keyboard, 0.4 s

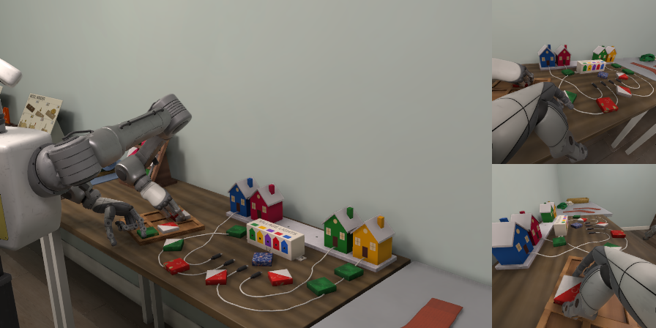R -264 712 1787, 52 80 29, 44 3 -90, 34, tips 13 15 134, 16 82 136, 7 48 68, -11 47 60. L -382 673 1518, 34 78 -52, -81 -3 -58, 52, tips 11 -5 134, 17 -98 135, 7 -47 80, -11 -43 71. Base. Camera 745, -1 29 96, 100 5 0

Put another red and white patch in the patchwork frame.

R> r2 s1 z6 thumb 1 -17 2 index -1 18 2
